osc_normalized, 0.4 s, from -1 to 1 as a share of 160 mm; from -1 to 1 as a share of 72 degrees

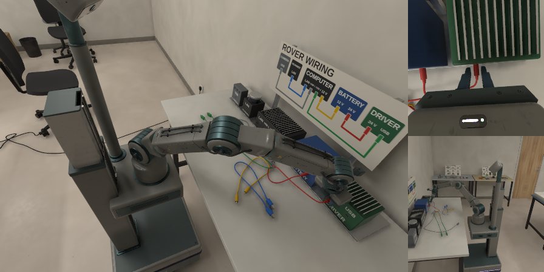R 641 -433 859, 38 0 -92, -1 -100 0, 23. Base. Camera 19 -631 1540, 31 67 -67, 92 -38 4

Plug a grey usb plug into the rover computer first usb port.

[-0.093, 0.150, 0.173, 0.001, 0.001, -0.087, 0.74, -0.002, 0.000, -0.001]
